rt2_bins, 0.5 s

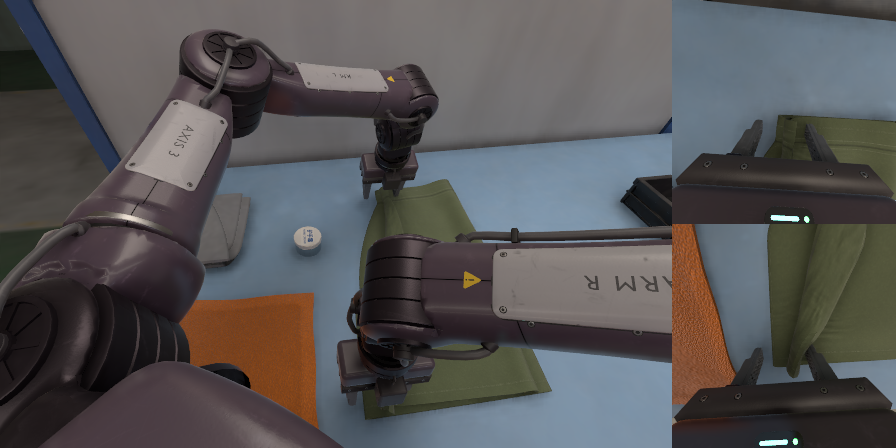R 274 111 21, -5 -2 -100, 74 -67 -2, 60. L 638 354 24, 20 22 -96, 73 -68 0, 60. Base. Head 40 46. Camera 118 54 531, 53 45 -72, 64 -77 0

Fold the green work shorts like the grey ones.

0 125 130 128 131 128 128 116 126 130 128 128 128 128 115 128 128 128 128 128
